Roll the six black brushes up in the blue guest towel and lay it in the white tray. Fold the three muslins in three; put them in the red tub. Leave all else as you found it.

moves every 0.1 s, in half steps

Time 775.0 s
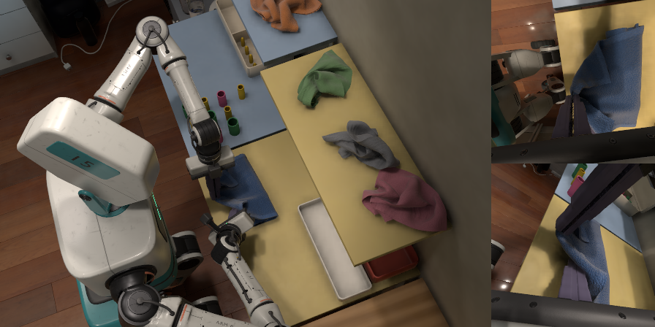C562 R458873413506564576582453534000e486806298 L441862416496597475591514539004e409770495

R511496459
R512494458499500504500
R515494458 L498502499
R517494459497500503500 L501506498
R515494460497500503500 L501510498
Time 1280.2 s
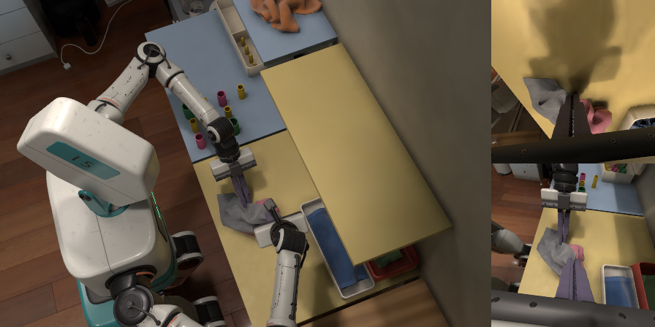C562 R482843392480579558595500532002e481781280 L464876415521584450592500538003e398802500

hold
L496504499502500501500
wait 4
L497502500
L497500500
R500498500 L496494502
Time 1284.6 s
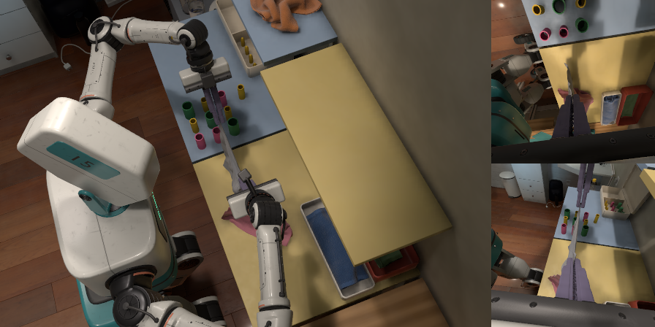C562 R466817407475570566594500535002e483772287 L449817454515590458594500535003e373781507

hold
hold
hold
hold
hold
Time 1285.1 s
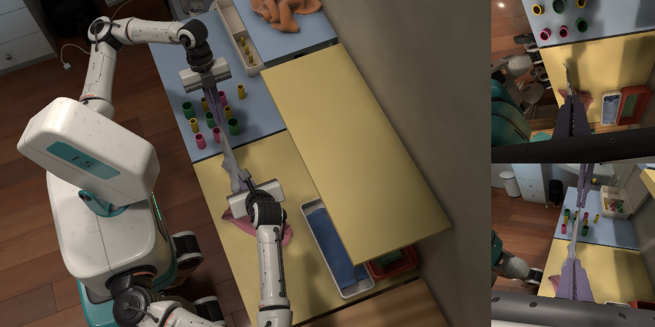C562 R466817407475570566594500535002e483772287 L449817454515590458594500535003e373781507

hold
R505502497501500496500 L500502503500498497500
R507500498502500491500 L503502503501498493500
R508500499503500487500 L506500505500500484500
R513502500506500481500e492484491 L510500506501502477500
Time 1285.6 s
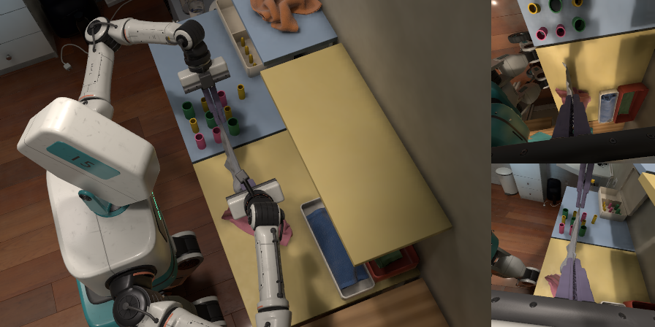C562 R467816407479570568593494535002e483772286 L450817454521588458593494535003e369781507

R516502500508500475500e490484487 L513500506501502472500
R517500501509500471500 L513498506499502467500
R514500502509502474500 L513498506498502472500
R513500500507502480500 L512500505498502477500
R511500499504500483500 L510500503500502479500
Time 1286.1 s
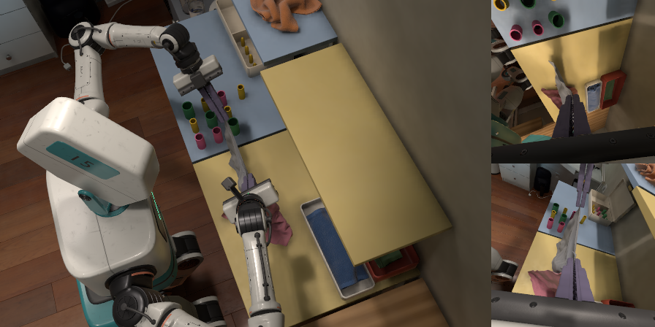C562 R471816408494567574590471533002e481769284 L454816455541580456590472533003e357784506

R513500500506500481500 L510500503500502479500
R514502502508500475500 L512500505499502473500
R516502503509500471500 L513498506499504467500
R514500502509502474500 L512498505499506470500
R513498503508502478500 L512498505501506474500
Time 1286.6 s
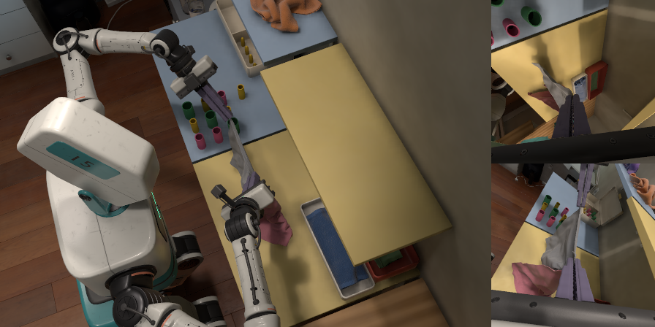C562 R474816410508561579581450531002e480769282 L457816456558567453581451530003e345786503

R510500501506500484500e497500500 L510500503500504482500
R508500499503500490500 L506500502499502489500
L502500501500500494500
hold
hold
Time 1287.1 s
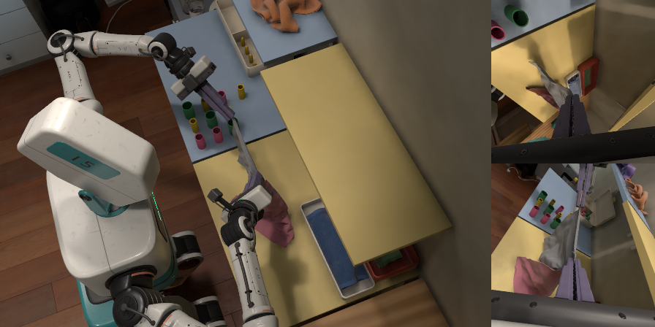C562 R475816410512558581577443529002e480769282 L458816456563561452577443529003e342786502

R501502498
hold
hold
hold
hold
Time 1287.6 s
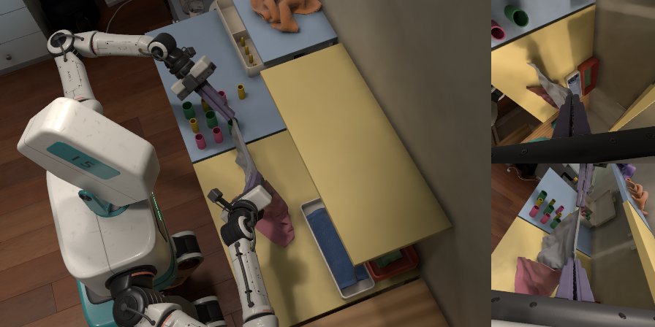C562 R475816410512558581577443529002e480769282 L458816456563561452577443529003e342786502

hold
hold
hold
hold
hold
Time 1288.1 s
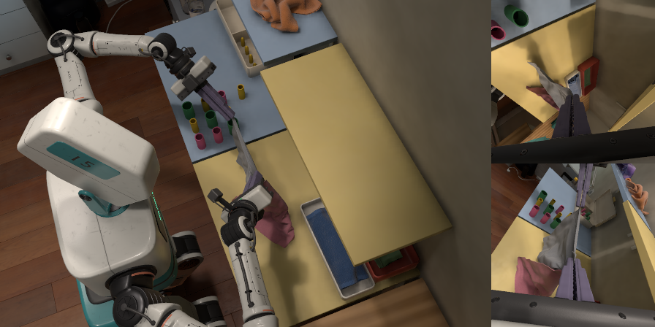C562 R475816410512558581577443529002e480769282 L458816456563561452577443529003e342786502

hold
hold
hold
hold
hold
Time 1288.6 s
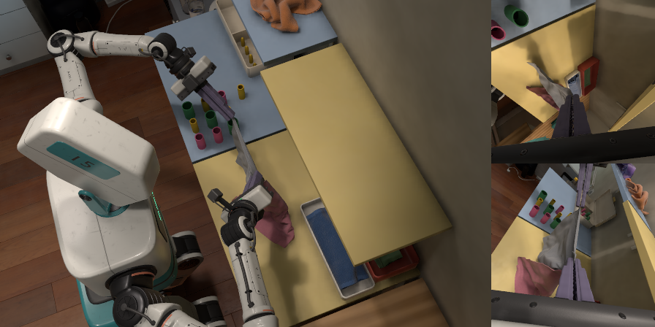C562 R475816410512558581577443529002e480769282 L458816456563561452577443529003e342786502

hold
hold
R501496496 L500496500
R501492496 L500492497
R504484493 L501484493
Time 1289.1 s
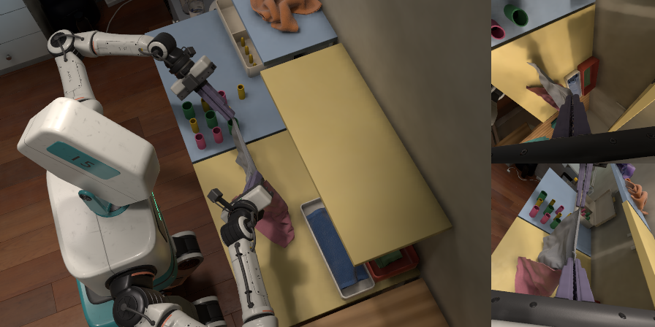C562 R475815410512558581577443529002e480769282 L458815456563561452577443529003e342786502

R503476490 L502476491
R502468486 L503468490
R504462483 L503462484
R505456478 L504456480
R508452475 L507452477
